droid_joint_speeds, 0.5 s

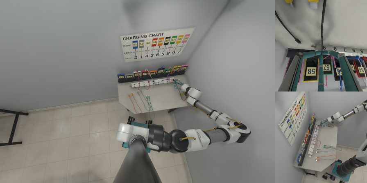R joints 77 74 -117 108 27 -8 -11, 615 -304 51, 63 42 -66, -21 90 38, 0, tips 0 -4 200, 4 5 201, -8 4 198. Torso joints 429. Base. Camera 37 0 1078, 35 8 -93, 20 -98 -1

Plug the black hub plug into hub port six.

[0.49, -0.10, -0.20, 0.17, 1.05, -0.57, -0.74, 0.99, 0.000, 0.000, 0.000, 0.000, 0.000, 0.000, 0.000, 0.000, 0.000, 0.000, 0.000, 0.000, 0.000]
